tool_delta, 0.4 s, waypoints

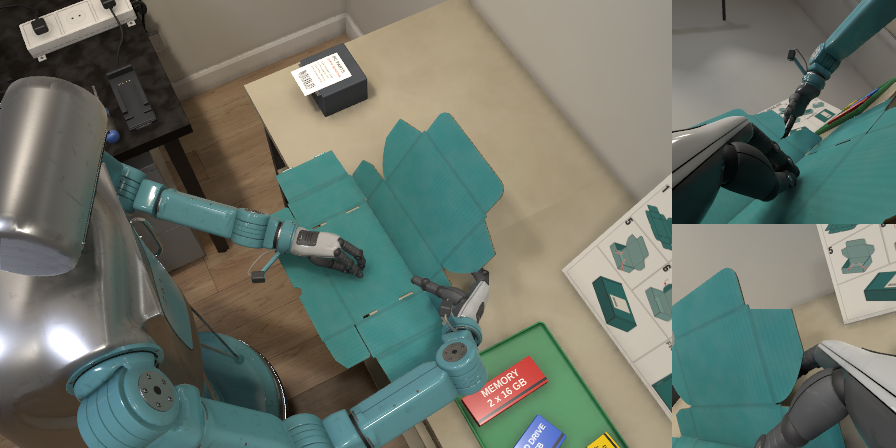R 136 1126 482, -49 40 78, 87 24 43, 96, tips 15 -12 123, 21 105 124, 4 106 126. L -30 1195 516, 67 70 -24, -71 70 6, 0, tips 14 -46 123, 22 -52 126, 4 -50 125. Base. Camera 1209, -5 89 46, 100 6 0

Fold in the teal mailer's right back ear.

R442481488490481479478t500514501i500488501m500481499 L499503503499500500500t501499500i499508497m500504498 B500500500
